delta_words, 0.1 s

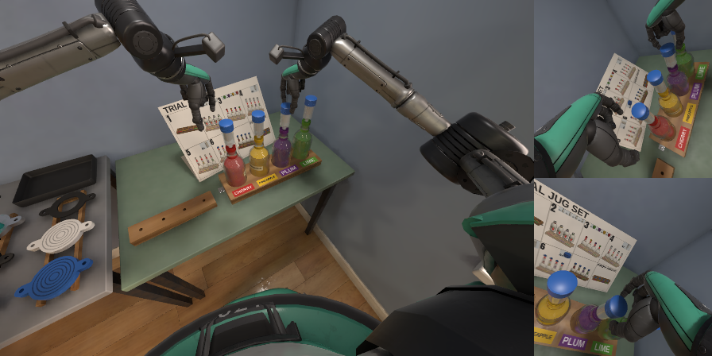R 73 294 547, 0 100 1, -33 -1 94, 30, tips 16 16 124, 17 76 126, 7 44 64, -10 42 57, -22 41 51. L -148 250 406, 0 100 0, -13 0 -99, 47, tips 15 -4 124, 15 -89 126, 6 -44 74, -10 -40 66, -22 -39 60. Base. Head -14 48. Camera 576, 1 78 63, 100 -1 0

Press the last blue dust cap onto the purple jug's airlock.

R right 29 up 26 near 17 tipaway 0 open 18t499488500i498513500m500500506r500499505l501498506 L up 1 near 1 close 1t500501500i500500500m500500499r500500500l500500499 B500500500 E500500
